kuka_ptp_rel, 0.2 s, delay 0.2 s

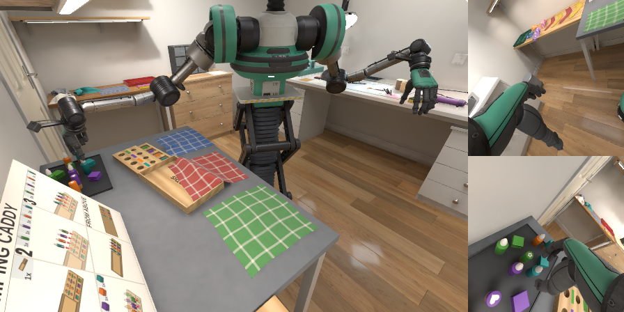R joints -6 45 49 66 -2 -95 86, 134 -786 97, -1 1 -100, -77 -64 0, 47, tips 15 16 125, 24 77 125, 6 77 125, -10 40 66, -22 39 60. L joints -26 28 65 121 76 -97 -41, 240 503 221, 0 0 -100, -94 34 0, 96, tips 15 12 123, 21 -106 124, 4 -106 125, -13 -107 122, -28 -104 102. Torso joints 330. Base. Camera 940 -321 512, -84 14 -52, 18 98 -2

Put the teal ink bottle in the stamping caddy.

R: PTP_REL {A1 0.87, A2 -0.37, A3 -1.00, A4 -2.30, A5 -0.42, A6 2.11, A7 0.77}
R: GRIP(47.3)
